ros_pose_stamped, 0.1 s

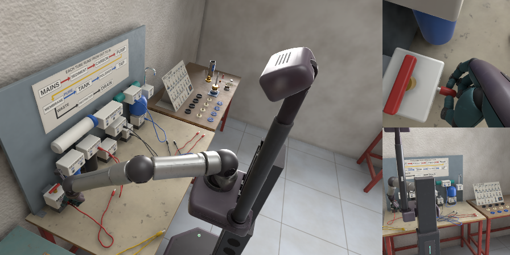R 709 262 61, 41 44 -80, -7 -86 -50, 3, tips 13 37 103, 18 65 108, 6 45 62, -10 44 55, -22 42 51. Base. Camera 42 755 1161, 19 -76 -62, -93 -35 14
pose: {position: {x: 0.7087, y: 0.2620, z: 0.0613}, orientation: {x: -0.945, y: 0.087, z: -0.194, w: 0.248}}
gripper: {position: 0.0026}
thumb: {thumb_x: 0.0131, thumb_y: 0.0374, thumb_z: 0.1028}
index: {index_x: 0.0178, index_y: 0.0649, index_z: 0.1075}
middle: {middle_x: 0.0062, middle_y: 0.0450, middle_z: 0.0624}
ring: {ring_x: -0.0101, ring_y: 0.0437, ring_z: 0.0554}
little: {little_x: -0.0221, little_y: 0.0416, little_z: 0.0508}
base: {forward: 0.0000, left: 0.0000, turn_left: 0.000}

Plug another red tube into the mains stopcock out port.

pose: {position: {x: 0.6879, y: 0.2582, z: 0.0605}, orientation: {x: -0.940, y: 0.104, z: -0.217, w: 0.243}}
thumb: {thumb_x: 0.0132, thumb_y: 0.0372, thumb_z: 0.1028}
index: {index_x: 0.0179, index_y: 0.0649, index_z: 0.1074}
middle: {middle_x: 0.0062, middle_y: 0.0449, middle_z: 0.0625}
ring: {ring_x: -0.0102, ring_y: 0.0438, ring_z: 0.0551}
little: {little_x: -0.0216, little_y: 0.0415, little_z: 0.0511}
base: {forward: -0.0003, left: 0.0001, turn_left: 0.001}
